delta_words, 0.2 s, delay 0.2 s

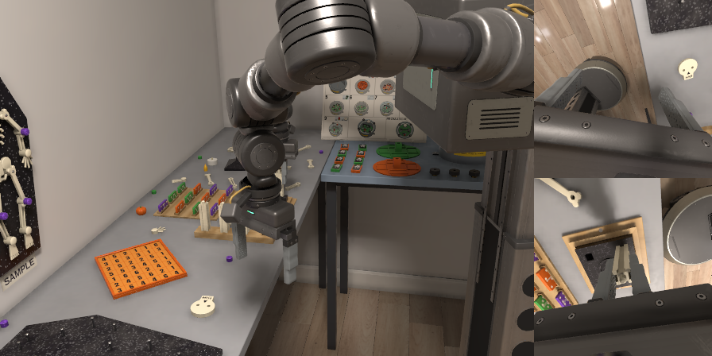R 10 571 1429, 0 100 0, 97 0 -25, 19. L -26 466 778, 0 100 0, -70 0 71, 110. Base. Camera 655, -2 37 93, 100 5 0

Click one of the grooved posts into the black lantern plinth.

R down 20 tipaway 0 close 19 L right 0 B500500500
